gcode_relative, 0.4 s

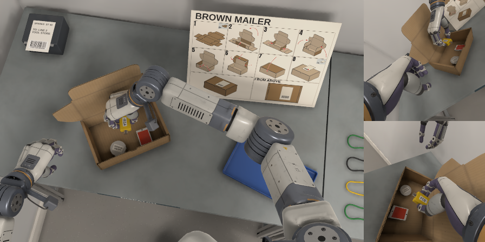R 565 61 112, -1 -1 -100, 14 99 -1, 27, tips 16 26 125, 24 69 126, 7 68 125, -10 43 56, -22 42 51. L 494 268 158, 18 -11 -98, -82 53 -21, 26, tips 15 -26 125, 21 -67 126, 4 -67 125, -12 -68 122, -27 -70 109. Camera 129 4 1245, 32 -9 -94, -29 -96 -1

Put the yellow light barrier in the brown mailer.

T1 G91 G1 X2.4 Y3.1 Z-72.3 A0.0 B0.0 C0.0 S12.5
T2 G91 G1 X0.0 Y0.0 Z0.0 A0.0 B0.0 C0.0 S26.4
